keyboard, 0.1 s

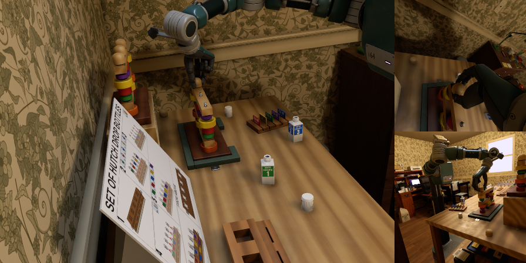R -41 395 1112, -4 100 -1, 43 2 90, 24, tips 15 27 124, 24 66 125, 6 66 124, -10 43 56, -22 42 51. Base. Camera 572, -5 45 89, 100 10 0

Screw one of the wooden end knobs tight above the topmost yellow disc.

> d1 w1 x15
